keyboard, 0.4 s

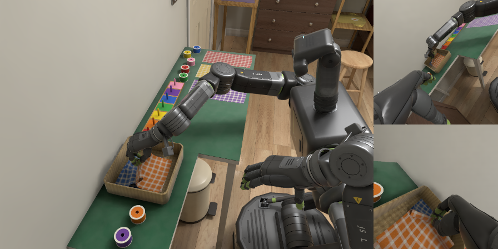R -171 715 608, -16 99 4, -99 -16 -3, 0, tips 15 45 122, 21 55 125, 5 52 124, -13 48 122, -28 50 109. L 193 515 351, 0 100 0, 81 0 -59, 96, tips 15 12 123, 21 -106 124, 4 -106 125, -13 -107 122, -28 -104 102. Base. Camera 1598, 0 67 75, 100 1 0

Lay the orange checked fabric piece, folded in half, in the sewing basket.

R> a16 f17 w4 j1
